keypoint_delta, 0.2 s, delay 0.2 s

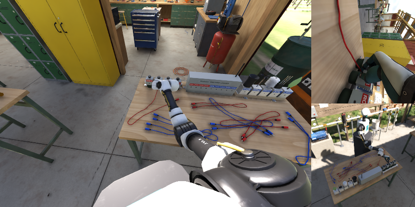R 18 572 678, 10 66 75, -99 0 13, 0, tips 15 37 124, 16 54 126, 7 43 70, -10 40 63, -21 39 56. Base. Head -22 48. Camera 635, 0 75 66, 100 0 0

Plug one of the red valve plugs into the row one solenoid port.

R504497511500500501500500501t501514495i502486495m500500496r500500496l500500497 B500500500
